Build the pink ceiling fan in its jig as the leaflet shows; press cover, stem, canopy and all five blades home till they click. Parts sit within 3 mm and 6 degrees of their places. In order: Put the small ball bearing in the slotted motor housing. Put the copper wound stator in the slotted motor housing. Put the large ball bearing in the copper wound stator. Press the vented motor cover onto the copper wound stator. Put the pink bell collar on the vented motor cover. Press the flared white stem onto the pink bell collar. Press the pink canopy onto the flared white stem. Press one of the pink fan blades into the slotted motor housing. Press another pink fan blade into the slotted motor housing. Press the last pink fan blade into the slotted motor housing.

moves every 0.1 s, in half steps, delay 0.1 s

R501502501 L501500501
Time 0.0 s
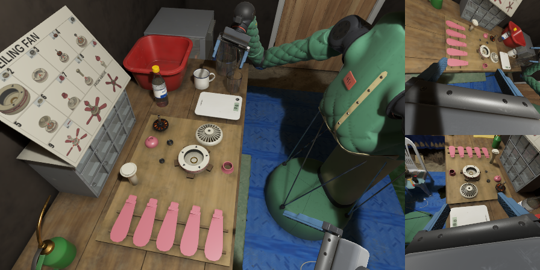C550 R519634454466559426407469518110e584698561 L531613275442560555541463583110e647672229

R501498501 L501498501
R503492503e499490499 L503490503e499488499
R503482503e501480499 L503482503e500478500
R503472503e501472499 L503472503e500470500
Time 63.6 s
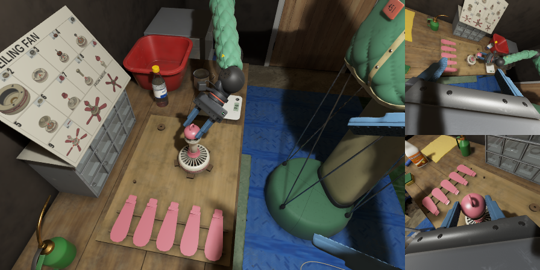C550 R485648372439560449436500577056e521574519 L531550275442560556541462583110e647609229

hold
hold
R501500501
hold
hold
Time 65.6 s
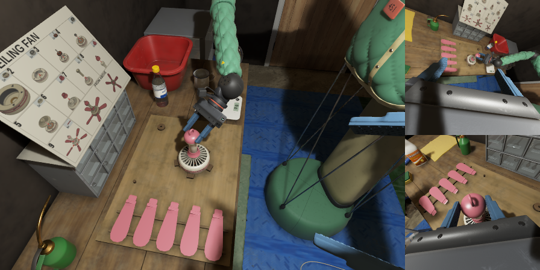C550 R485653372438559448436500577057e521579518 L531550275442560556541462583110e647609229

hold
R504514504e494490489
R504508504
R504502504
R504496504
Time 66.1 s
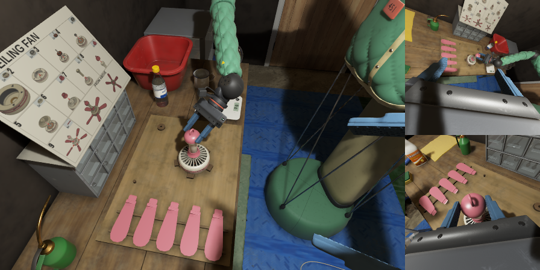C550 R485653372438559448436500577057e521578518 L531550275442560556541462583110e647609229

hold
R503494503
hold
hold
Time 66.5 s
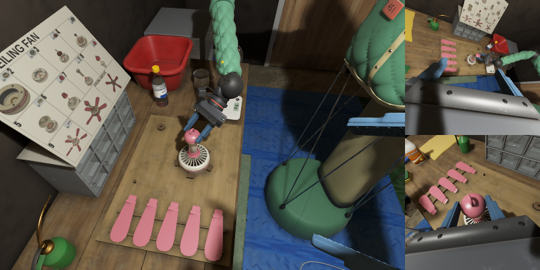C550 R485653372439560449436500577057e521577518 L531550275442560556541462583110e647609229

R503500503
R503502503500500500519
R503502503
hold
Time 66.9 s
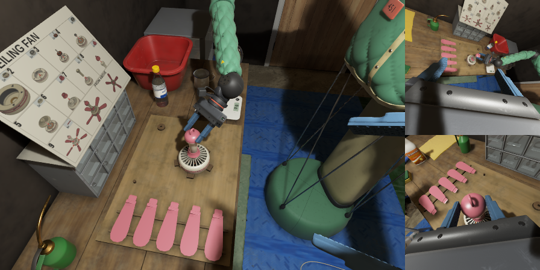C550 R485653372439561449436500577056e521577518 L531550275442560556541462583110e647609229

hold
hold
R500502503
hold
hold
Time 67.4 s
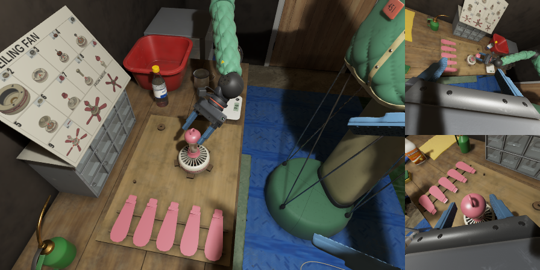C550 R485653372439561449436500577075e521577518 L531550275442560556541462583110e647609229

hold
R517486514
R536468529
R552450544
R562448554500500500460
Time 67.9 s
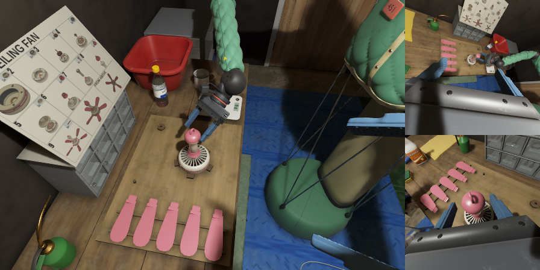C550 R489650375439561449436500577075e522575522 L530550275442560556541462583110e647609229

R570480557501498499460
R573518557503494497460
R567556551504492496460
R563578547506492494460
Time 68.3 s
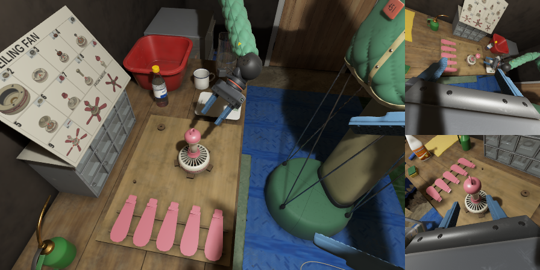C550 R503645386440562449435500576050e527572533 L531550275442560556541462583110e647610229

R563590544507492493464
R562588543507490493500
R559586543506492494500
R559586543506492494500
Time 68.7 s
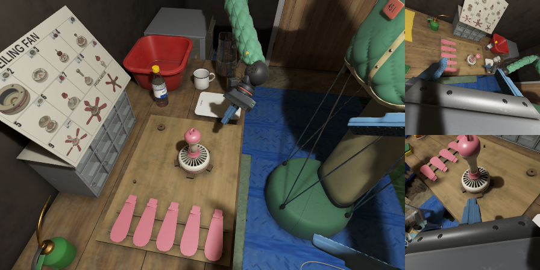C550 R516663396447567448430499571000e532581540 L531550275442560556541462583110e647609229

R559588543506492494500
R550580537506492494500
R539570526
R523558517501498499500
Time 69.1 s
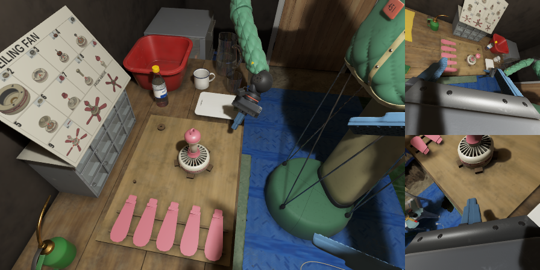C550 R528681404453571448426500567000e538590545 L531550275442560556541462583110e647609229

R510546507e501520493
R503540503e497514489
R501524501e498510493
R503512503e501506499
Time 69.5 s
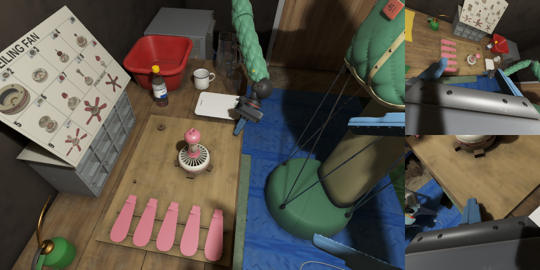C550 R531691406454572448425500566000e540595545 L531550275442560556541462583110e647610229

R500508503e499502496
R500508503e497500494
R501508501e499502499
R501510501e500504500
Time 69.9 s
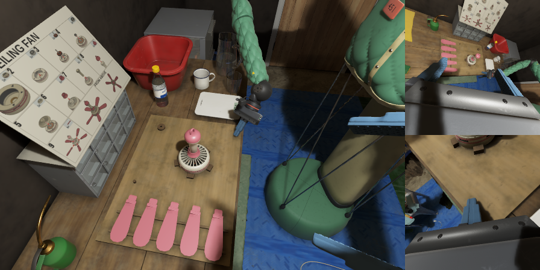C550 R531693406453572448425500566000e540596544 L531550275442560556541462583110e647609229

R501514501501500499500e500506497
R501518501e500508494
R501522501e498508493
R501526501
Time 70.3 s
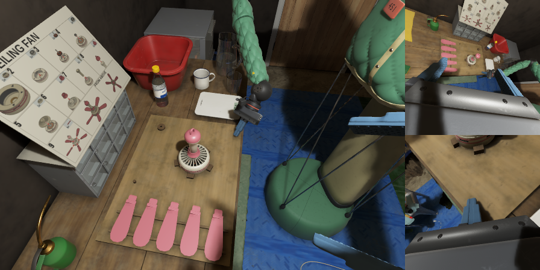C550 R531693406453571448425500566000e541597545 L531550275442560556541462583110e647609229

R501528501
hold
hold
hold
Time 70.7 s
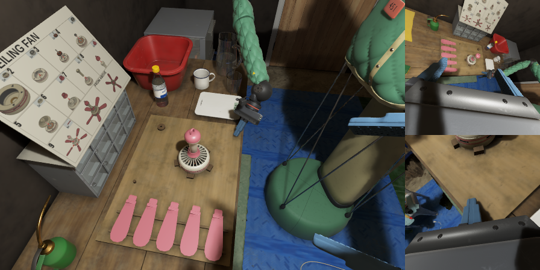C550 R531693406453571447425500566000e541597545 L531550275442560556541462583110e647610229

L499502504
L495504509499504501500
L489508512499506501500
L483514514499508501500
L479518519499510501500
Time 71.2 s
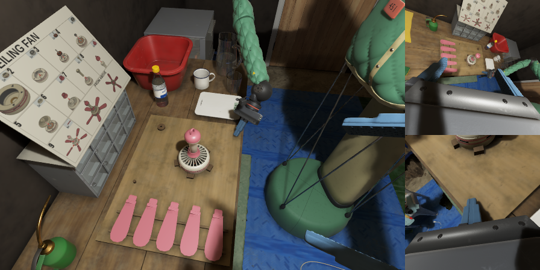C550 R531693406453570447425500566000e541598545 L529552276443560557543463582110e646609229

L475522523497512500500
L469526526496514501500
L465530530497516503500
L464534535497518503500e470500502
